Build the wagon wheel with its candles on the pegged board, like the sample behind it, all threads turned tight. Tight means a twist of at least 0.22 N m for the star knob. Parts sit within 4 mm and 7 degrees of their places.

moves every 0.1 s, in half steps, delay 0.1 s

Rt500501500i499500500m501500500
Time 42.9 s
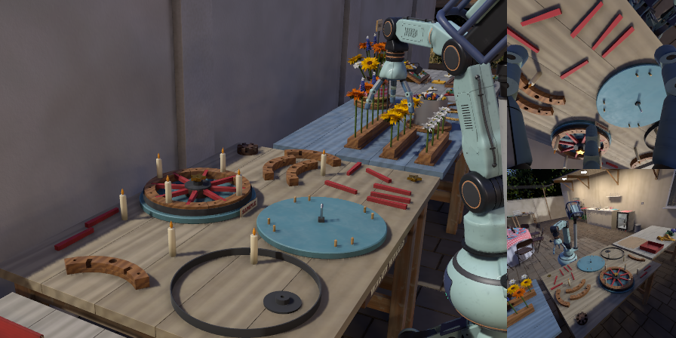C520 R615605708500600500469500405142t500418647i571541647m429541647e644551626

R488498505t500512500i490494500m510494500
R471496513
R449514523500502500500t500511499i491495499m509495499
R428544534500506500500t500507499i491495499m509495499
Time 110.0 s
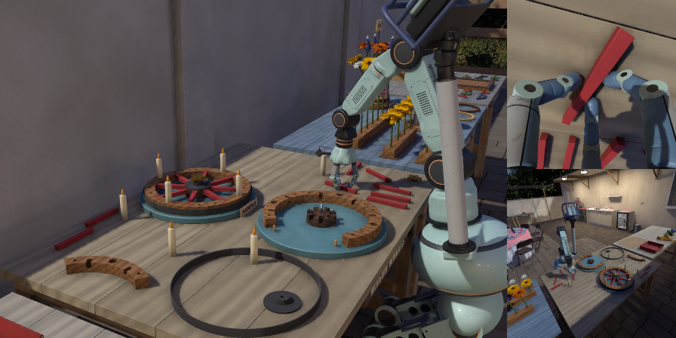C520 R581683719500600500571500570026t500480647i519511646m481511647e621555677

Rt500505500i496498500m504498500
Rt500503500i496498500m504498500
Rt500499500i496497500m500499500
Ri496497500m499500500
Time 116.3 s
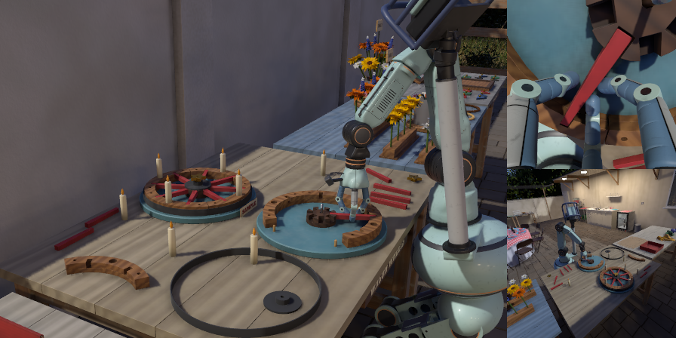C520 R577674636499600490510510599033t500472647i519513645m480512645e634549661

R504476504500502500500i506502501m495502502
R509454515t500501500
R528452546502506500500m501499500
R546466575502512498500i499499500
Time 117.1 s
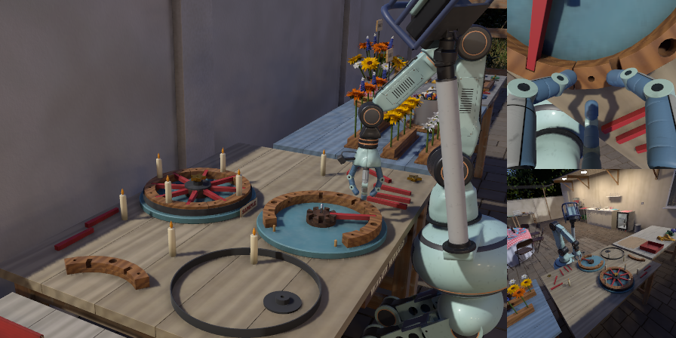C520 R590665658498600492523508597040t500472647i524514646m476514647e657547660

R538504614506520496500
R546504613506520496500
R556504607506520498500
R565504604506520498500
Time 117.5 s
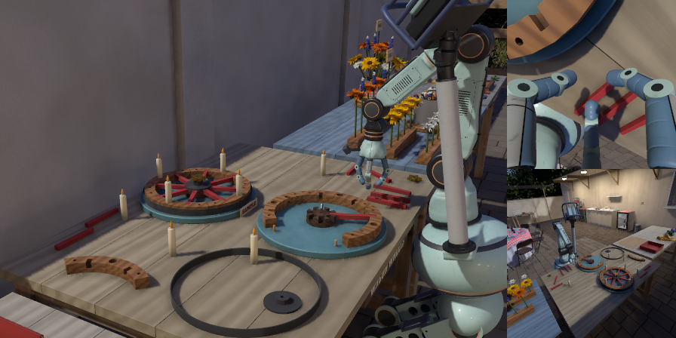C520 R601665685499600495539505592040t500472647i524514646m476514647e655547648

R573504596506518496500
R575502592506518496500
R557504599506516498500
R538508606506512498500
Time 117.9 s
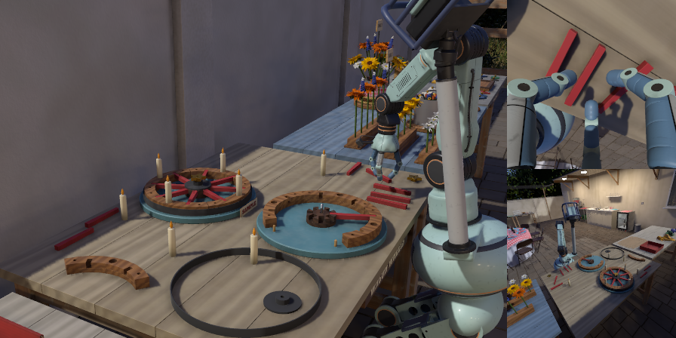C520 R615666706499600497551503586040t500472647i524514646m476514647e645547647

R550518583504512496500
R566530548504510498500
R555544517504508498500
R530548502
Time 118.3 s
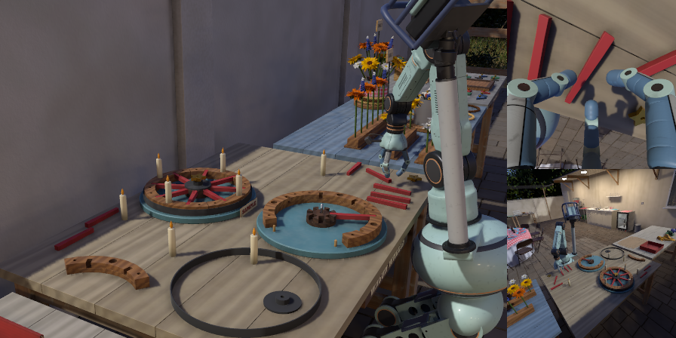C520 R626672717499600499557501582040t500472647i524514646m476514647e638548657

R510534499
hold
hold
hold
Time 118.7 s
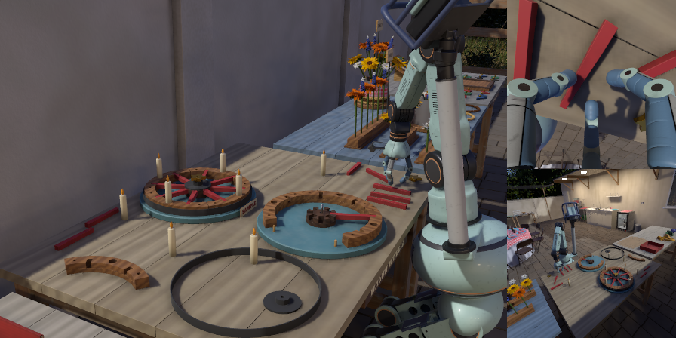C520 R628676717500600500557500582040t500472647i524514646m476514647e637548660

R498512500
R498524498500498500500
R500532496
R500532494
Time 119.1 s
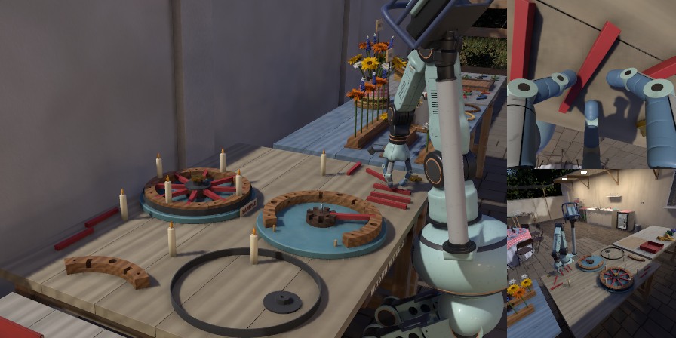C520 R627680717500600500556500583040t500472647i524514646m476514647e636549664

R500522496
hold
hold
hold
Rt500506500i496498500m504497500
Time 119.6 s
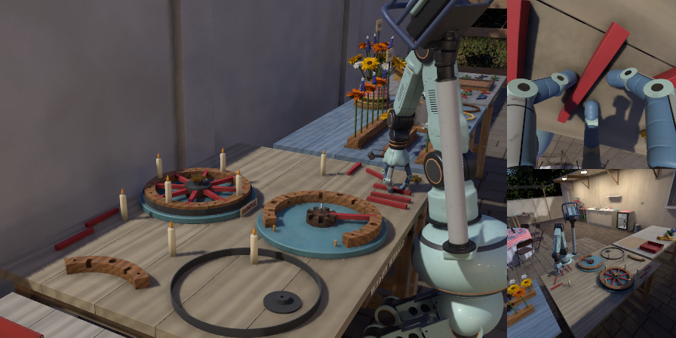C520 R627683716500600500556500583040t500472647i524514646m476514647e635549666

hold
Rt500506500m504498500
Rt500506500i496498500m505498500
Rt500506500i496498500m505498500
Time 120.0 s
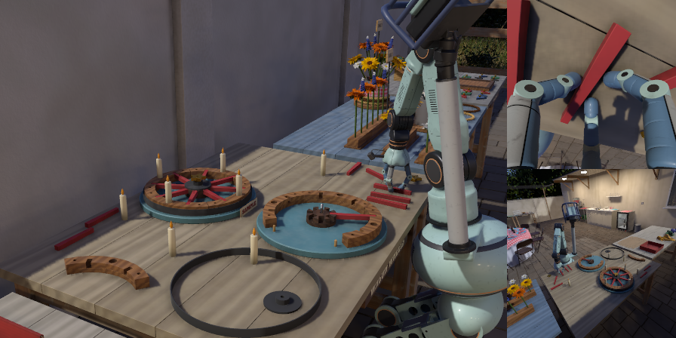C520 R627683716500600500556500583029t500479647i520512646m480511647e635549666

Rt500506500i496498500m504497500
Rt500506500i496498500m504497500
Rt500500499i496497500m500499499
Ri496497500m500500499
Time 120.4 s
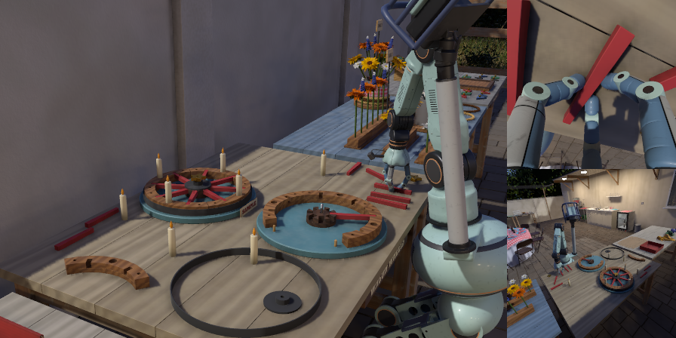C520 R627683716500600500556500583021t500483648i517511647m483510647e635549666

Ri496496500
Ri498498500
Rt500505499i497497498m504497499
Rt500509497i493495496m508495497
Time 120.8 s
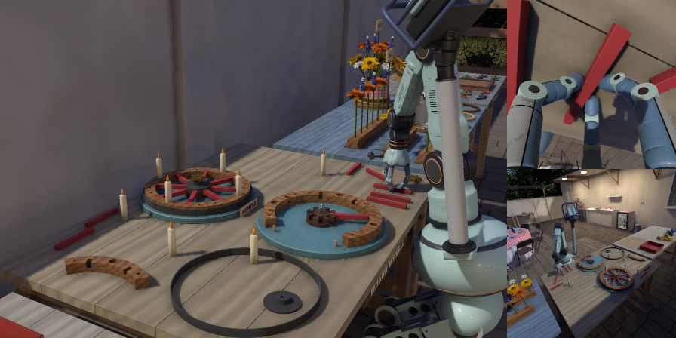C520 R627683716500600500556500583020t500482647i514509647m484510646e635549666

Rt500511496i490493494m511493495
R500486498i492493495m508494496
R498464496500496500500t500511495m505494497
R483448485500488498500t500510496i498493498m501494499
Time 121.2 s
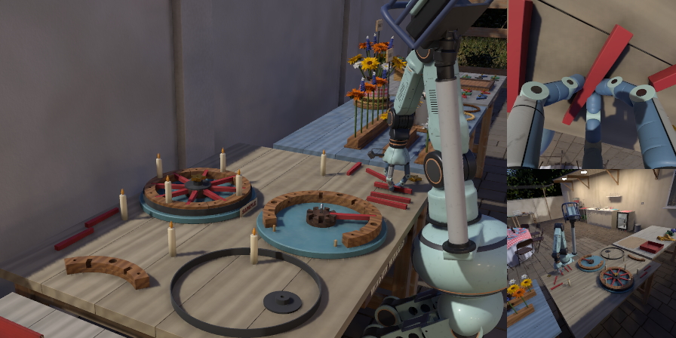C520 R627679716500600500555500583011t500483647i508508644m491508644e636548662

R458444470500480498500i499492498m499494499
R443450451498470498500
R440464427498462498500i495494496m504495497
R437478413496456496500
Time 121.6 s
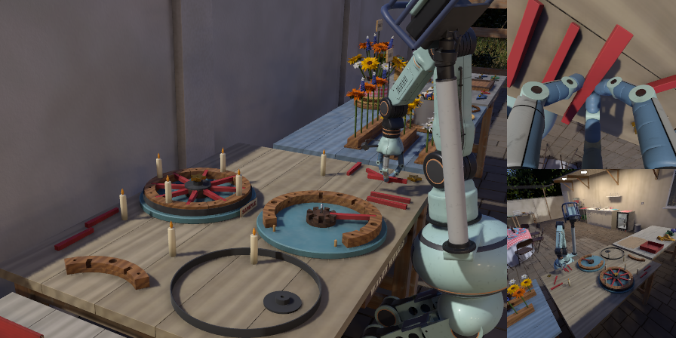C520 R617669705502600501537499593011t500482647i508508644m491508644e644547648

R429484410496450496500
R422486414494444498500i497494497
R422486416494442498500
R422486414494442496500
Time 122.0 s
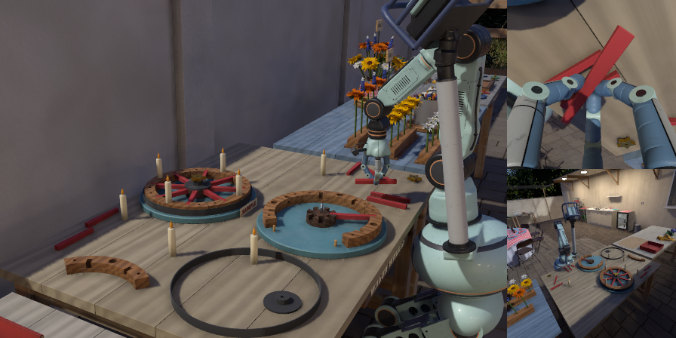C520 R601666687506600500498500600010t500483647i507508644m491508644e653547651

R421488412492442496500
R420488414492444498500
R420488414492446498500
R422492414492452498500
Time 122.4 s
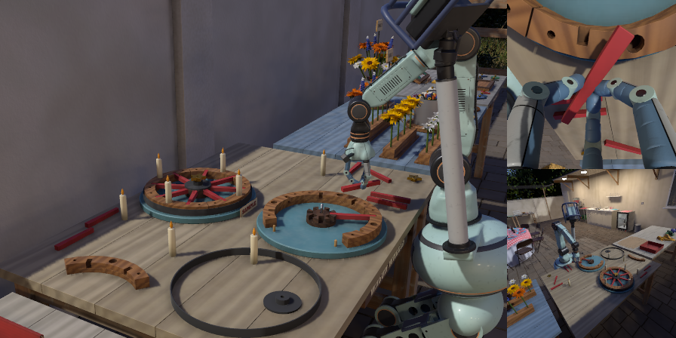C520 R584662668510600500457504590010t500483647i507508644m491508644e647547660

R424498418492460498500
R437514433492470498500t500511495i498493498
R462534458494480500500
R481536479496490500500
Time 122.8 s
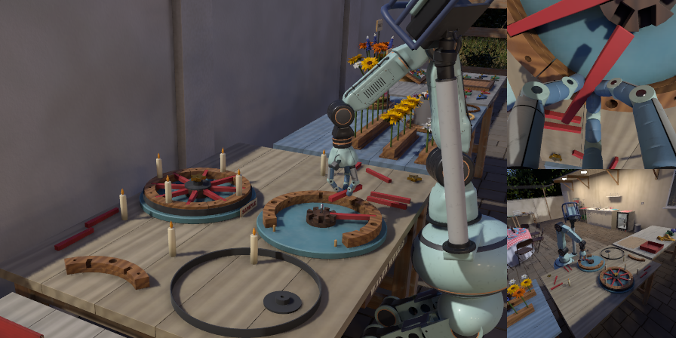C520 R572665654512599499438508578010t500483647i507508644m491508644e633549661

hold
hold
R500500500500500502500
hold
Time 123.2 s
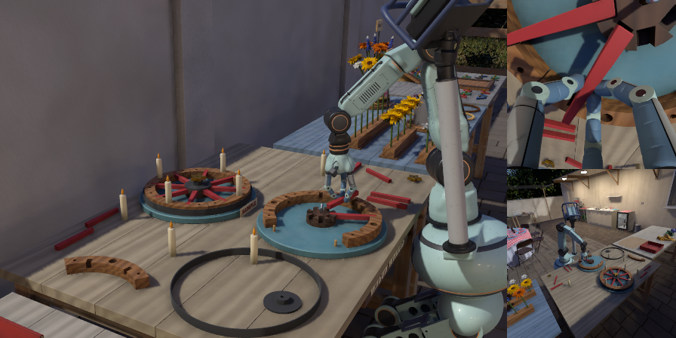C520 R571667653512599498437509577010t500483647i507508644m491508644e631550661

hold
R500502500500502500500
R500506502498504500500
R500510502498504500500i498492498m502494498
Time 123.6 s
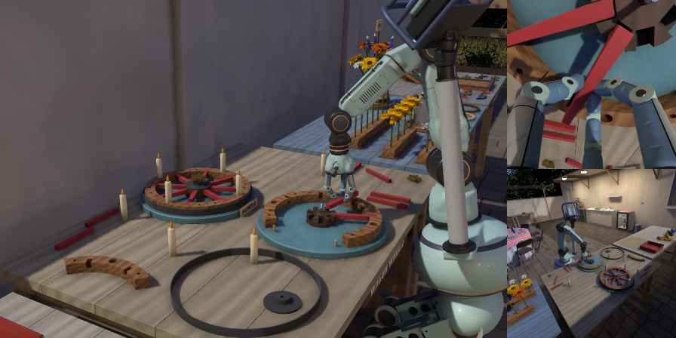C520 R571668653511599498438509578010t500483647i507508644m491508644e630550661

R500510502
R500508500t500510495i496494497m503495498
R500506498
R500506498
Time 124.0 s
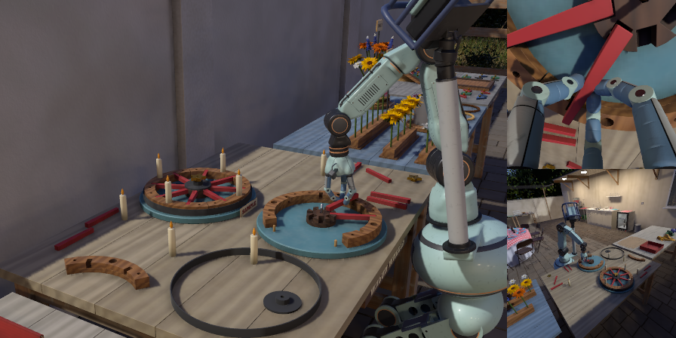C520 R571670653511599497438509578010t500483647i507508644m491508644e629550661

R500506496
R500506496
R498506496
R498506498
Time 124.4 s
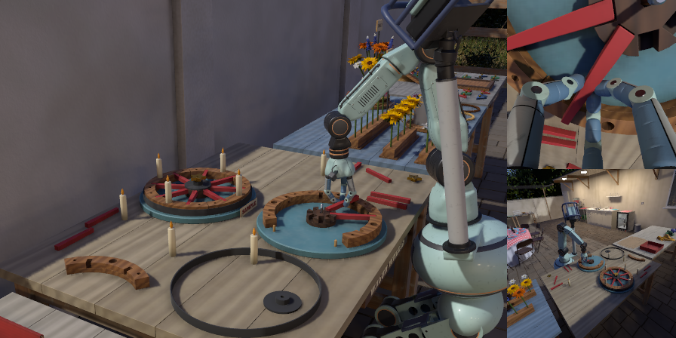C520 R571671653511599497438509578010t500483647i506508644m491508644e628550661

R498506502
R496506502
R496506502
R498506502500500502500
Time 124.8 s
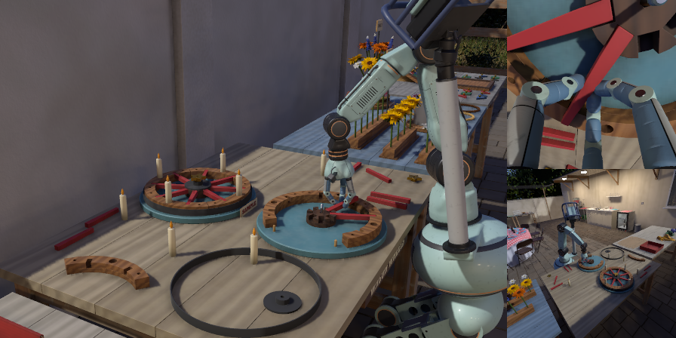C520 R570673653511599497438509578010t500483647i506508644m492508644e627551661

R500508502496500506500
R502510502494500508500
R504510502494500508500
R502506500
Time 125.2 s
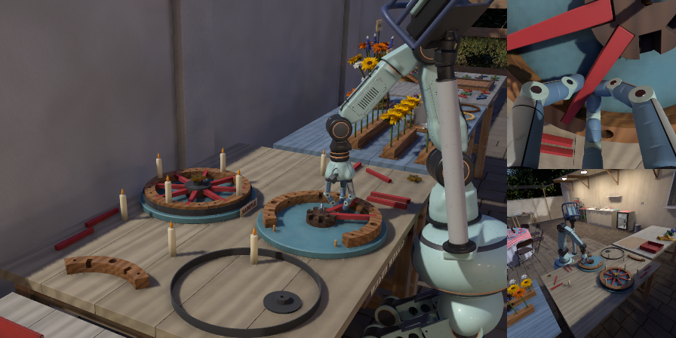C520 R571674653507600494438509578010t500483647i506508644m492508644e628550661

hold
R500502500
hold
Rt500508497i498495498m502496498
Rt500503499i499498499m501499499
R500502498500502500500t500499500i501501500m499501500
R502502498t500497500i503502500m497502500
Rt500495499i505502500m495502500
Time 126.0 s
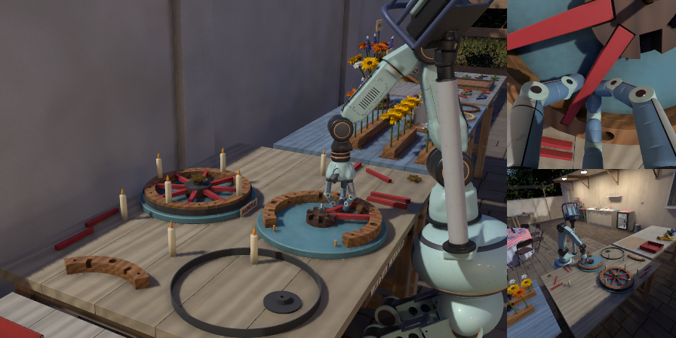C520 R571675653506600493438509578012t500482647i507509644m491509644e628550661

Rt500489499i516506502m486505502
Rt500491500i515505503m486505503
R500500498t500495500i512503502m490503502
R502494500500498500500m495501501
